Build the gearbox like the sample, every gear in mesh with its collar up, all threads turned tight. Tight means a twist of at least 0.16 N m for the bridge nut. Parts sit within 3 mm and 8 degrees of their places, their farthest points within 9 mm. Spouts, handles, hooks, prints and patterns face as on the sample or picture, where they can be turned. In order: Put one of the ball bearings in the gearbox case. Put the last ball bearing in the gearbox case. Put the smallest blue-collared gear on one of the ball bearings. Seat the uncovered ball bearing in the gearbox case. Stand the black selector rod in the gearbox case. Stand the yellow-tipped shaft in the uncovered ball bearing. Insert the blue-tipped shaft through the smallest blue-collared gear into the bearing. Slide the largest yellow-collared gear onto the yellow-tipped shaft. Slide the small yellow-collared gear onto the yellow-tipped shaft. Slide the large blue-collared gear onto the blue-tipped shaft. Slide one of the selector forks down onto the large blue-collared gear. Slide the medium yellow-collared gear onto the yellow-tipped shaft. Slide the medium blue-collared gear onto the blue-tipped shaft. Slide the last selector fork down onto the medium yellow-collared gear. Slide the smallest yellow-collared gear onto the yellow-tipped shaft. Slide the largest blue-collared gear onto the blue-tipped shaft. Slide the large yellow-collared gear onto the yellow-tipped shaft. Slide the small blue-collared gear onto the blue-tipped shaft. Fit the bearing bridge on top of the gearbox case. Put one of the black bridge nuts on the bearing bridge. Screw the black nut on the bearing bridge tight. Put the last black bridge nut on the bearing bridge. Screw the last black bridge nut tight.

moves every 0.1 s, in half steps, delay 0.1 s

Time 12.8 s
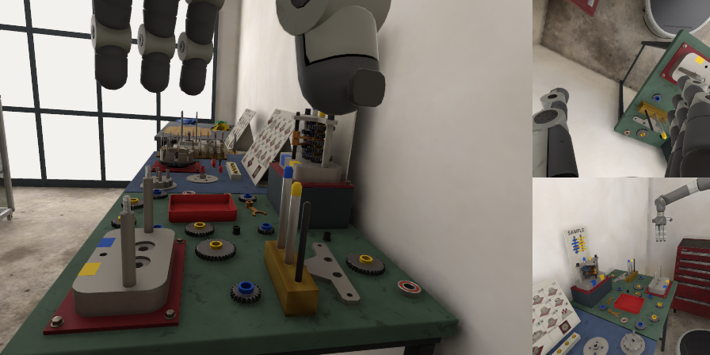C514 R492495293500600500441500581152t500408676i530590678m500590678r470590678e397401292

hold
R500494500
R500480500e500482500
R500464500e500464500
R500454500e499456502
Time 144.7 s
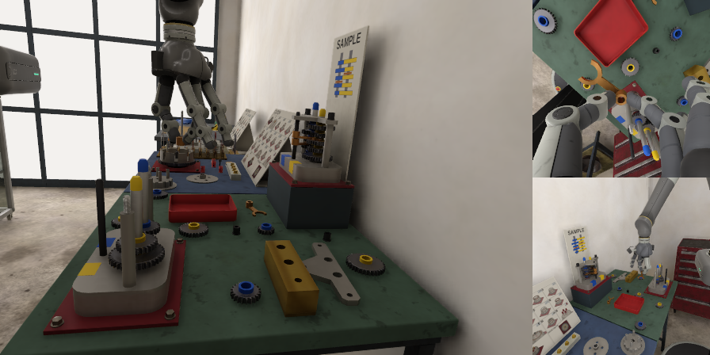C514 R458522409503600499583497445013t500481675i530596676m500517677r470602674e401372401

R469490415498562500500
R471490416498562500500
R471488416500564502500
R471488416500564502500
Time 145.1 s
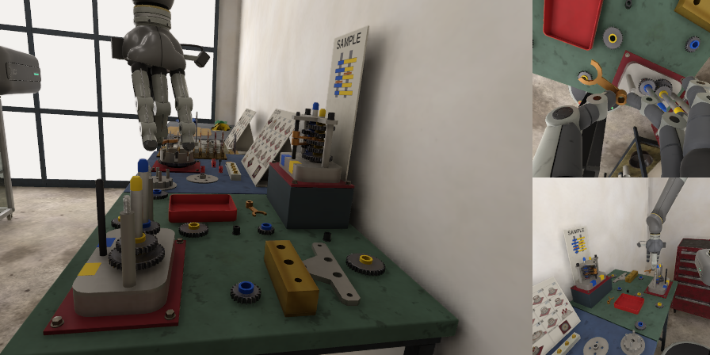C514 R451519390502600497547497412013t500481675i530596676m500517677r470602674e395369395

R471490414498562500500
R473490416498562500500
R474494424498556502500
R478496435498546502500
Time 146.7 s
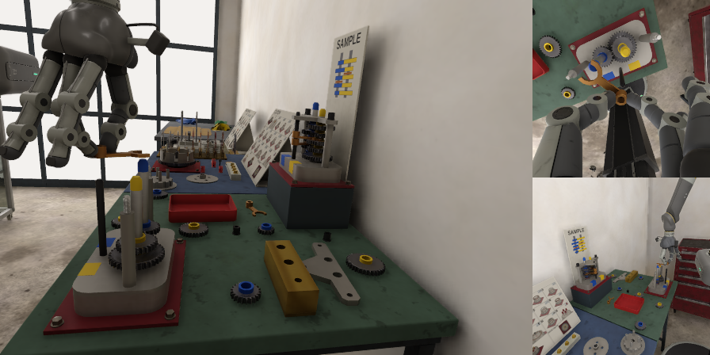C514 R443521361499600496474496403013t500481675i530596676m500517677r470602674e394369389

R501524494
R498524498
R498526500
R498526502
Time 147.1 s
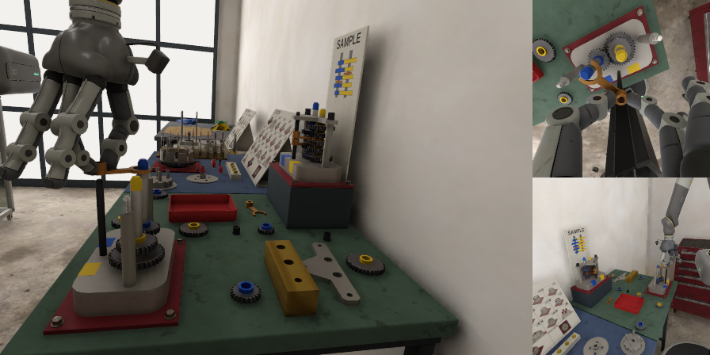C514 R443527360498600497472496404013t500481675i530596676m500517677r470602674e402371389

R500528500
R500536500
R500558500
R500574500500502498500
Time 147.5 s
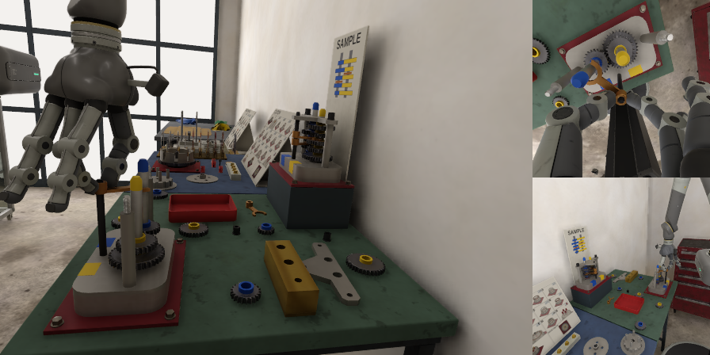C514 R443535360499600496473496404013t500481675i530596676m500517677r470602674e410375388

R500566500
R498546500
R498528502
R500516500
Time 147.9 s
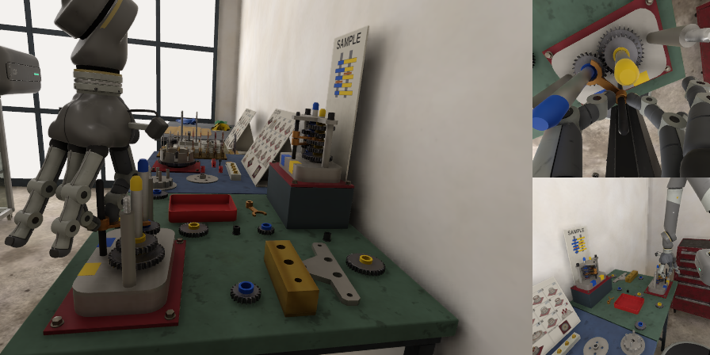C514 R442548360499600496472496404013t500481675i530596676m500517677r470602674e423383381

hold
R500500500
hold
hold
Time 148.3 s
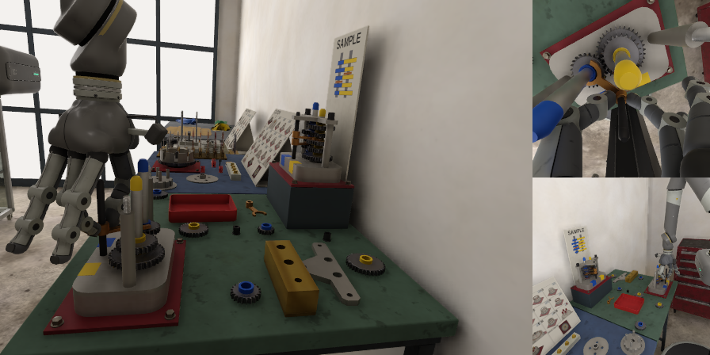C514 R443549360499600497472497404013t500481675i530596676m500517677r470602674e425384378

hold
Rt500511496m500482493r500503498
R500498500t500501500m500499500r500501500
Rt500498500m500501500
R500498500t500497500m500502500
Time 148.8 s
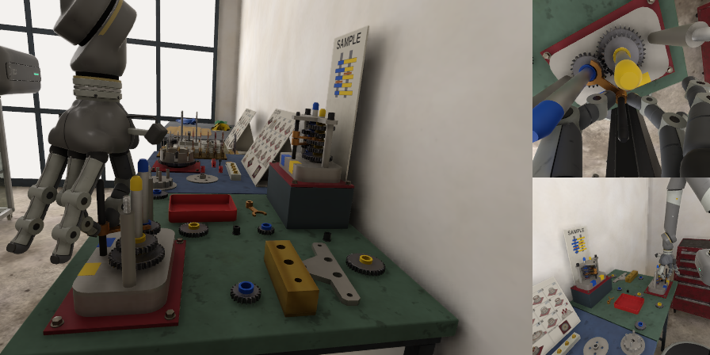C514 R443549360499600497472497404014t500480675i530596676m500518678r470601675e425384378

R500498500t500496499m500502499
R500494500t500500499i500502499m500499499
R500484500t500492500i500512494m500508500r500509494
R500468500t500487501i500517490m500514501r500516489
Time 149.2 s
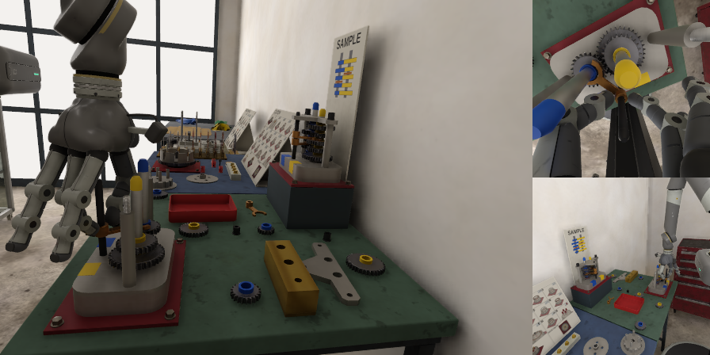C514 R443548360499600497472497404020t500477675i530596676m500520677r470602674e424384379

R498440500t500487501i500520487r500515489
R498414502i500517488m500509500r500514489
R499400504500498502500i500512490r500506495
R503398506500494502500t500497500i500507494r500509492
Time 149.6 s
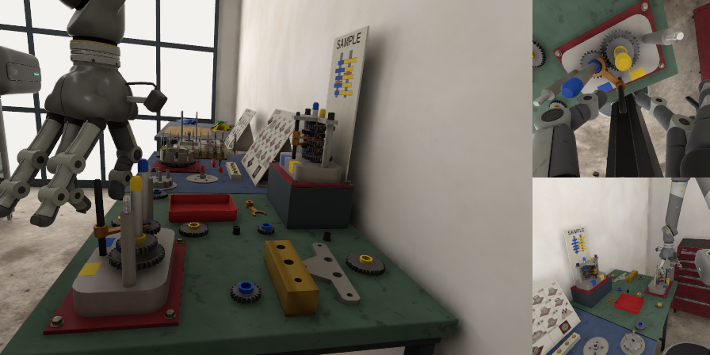C514 R443536360500600497472497404044t500466675i530617664m500533678r470616665e412376387

R510420513500482502500i500504496r500505496
R515448524500468502500r500505496
R521474539500452502500r500505496
R526492550500442502500r500503497
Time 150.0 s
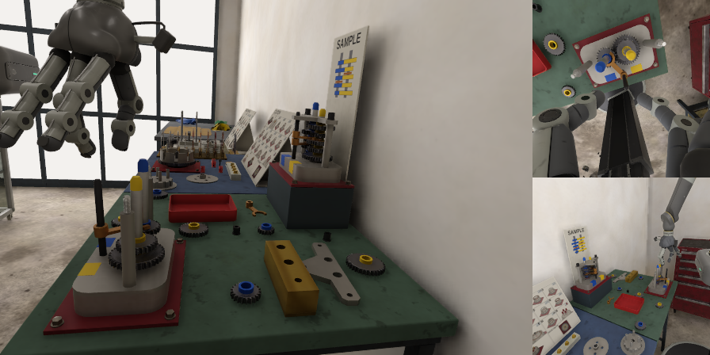C514 R444518363500600497485497401048t500463676i530624658m500535678r470622660e393368390

R527502554500438500500i500501500
R529504554502436500500
R529504554502436500500
R527506554502438500500
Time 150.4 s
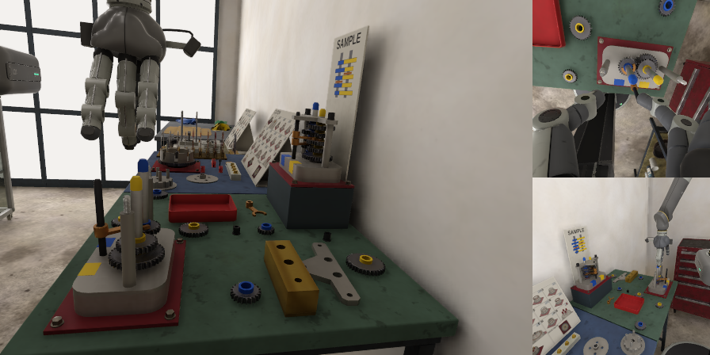C514 R450517375501600497532496405048t500463676i530625656m500535678r470624657e393368392

R527506556500438500500
R527506556500436500500
R527504554502436500500
R528504552502438500500
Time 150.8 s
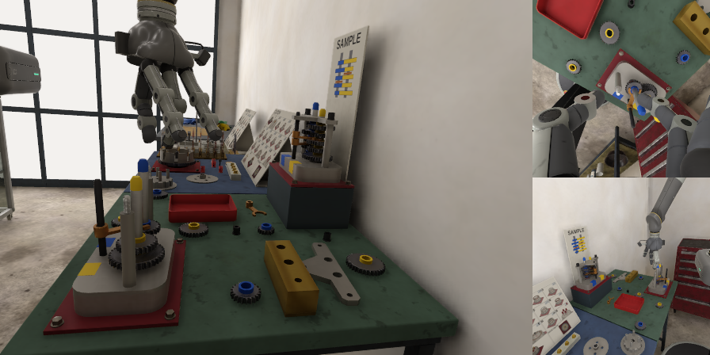C514 R457519388502600497574497432048t500463676i530625657m500535678r470625657e397370395

R527506554502438500500
R527506554502438500500
R528512550502440498500
R524520546502444498500
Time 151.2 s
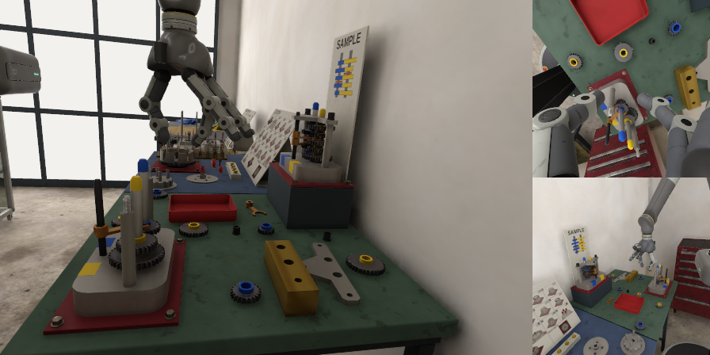C514 R463520400502600499597498475048t500463676i530625657m500535678r470625657e402372397

R519542537500456500500e548522504
R515564526500470500500e563532508
R508590513502486500500
R501606504
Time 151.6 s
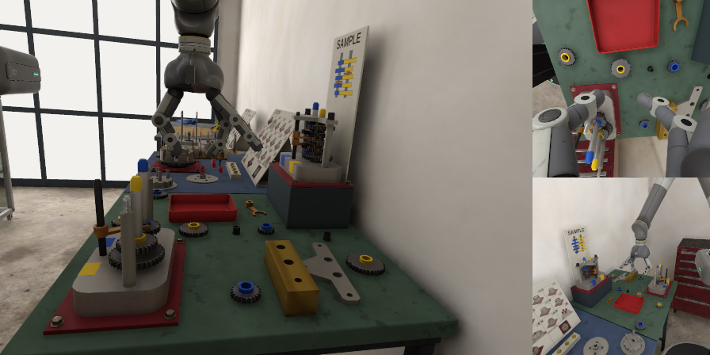C514 R467529408502600500599498510048t500463676i530625657m500535678r470625657e413377399

R498608500500500498500
R498596498
R498568498
R500540498
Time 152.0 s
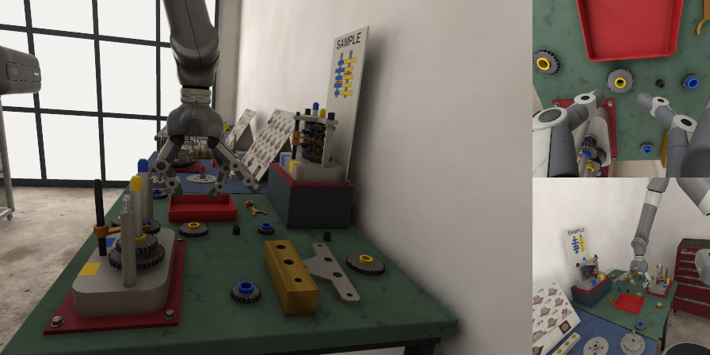C514 R467552409502600500599498513048t500463676i530625657m500535678r470625657e431391403

R500518498
hold
hold
hold
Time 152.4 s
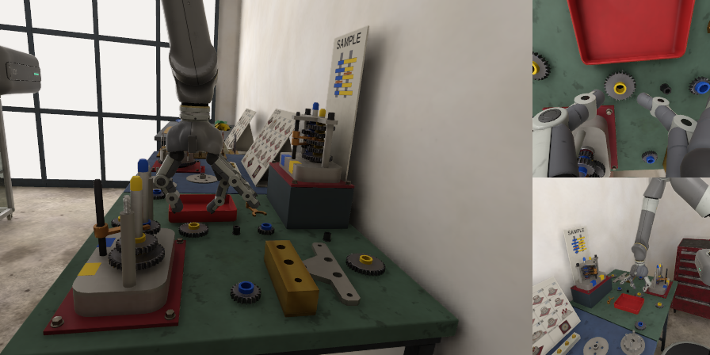C514 R467558409502600500599498512048t500463676i530625657m500535678r470625657e435395403

R500510498
R500520498
R500528498
R500532498
